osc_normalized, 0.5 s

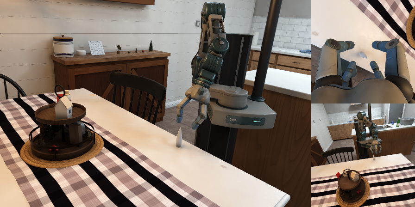R 295 -241 137, 25 -32 -91, -81 -58 -2, 72, tips 0 -46 158, 46 0 158, 0 45 157, -46 0 157. Camera 1236 -349 544, -94 -3 -34, -5 100 6

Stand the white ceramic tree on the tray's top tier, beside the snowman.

[-0.105, -0.077, -0.185, 0.000, 0.001, 0.004, 0.45, 0.000, 0.096, -0.004, -0.095, 0.000, -0.006, 0.000, -0.089, 0.001, 0.084, 0.000, 0.000]
